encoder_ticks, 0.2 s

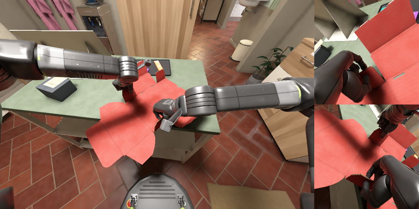R joints 106 38 -96 131 63 -60 60, 394 -16 44, -5 4 -100, 73 69 0, 0, tips 17 36 106, 19 50 107, 7 45 63, -10 43 56, -22 42 51. L joints 122 27 -119 101 70 -82 121, 574 154 43, 5 -5 -100, -72 -69 0, 0, tips 17 -39 105, 20 -55 108, 7 -45 63, -10 -43 56, -22 -42 51. Torso joints 170. Base. Head 0 41. Camera 167 0 443, 62 0 -78, 1 -100 0
3257,2480,955,3540,2760,1362,2727,0,17,36,106,19,50,107,7,45,63,-10,43,56,-22,42,51,3439,2351,694,3196,2849,1119,3421,0,17,-39,105,20,-55,108,7,-45,63,-10,-43,56,-22,-42,51,170,0,0,2048,2051,2515

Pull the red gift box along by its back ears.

3245,2418,962,3536,2697,1278,2888,0,19,46,101,21,42,102,7,45,63,-11,42,56,-22,42,51,3428,2335,692,3136,2833,1201,3302,0,20,-48,101,21,-45,101,7,-45,63,-10,-43,56,-22,-42,51,170,0,0,2048,2050,2515
